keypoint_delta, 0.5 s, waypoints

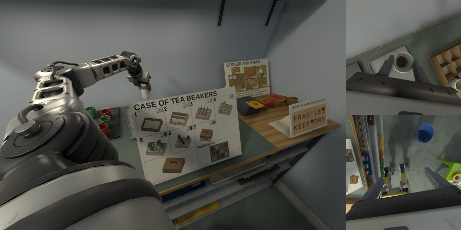R 365 127 -38, 0 100 0, 61 0 -79, 110. L -165 314 696, 14 87 48, 96 0 -30, 50. Base. Head 52 36. Camera 475, 0 59 80, 100 0 0

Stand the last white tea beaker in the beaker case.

R500500500 L690500511506498491520499502 B500500500
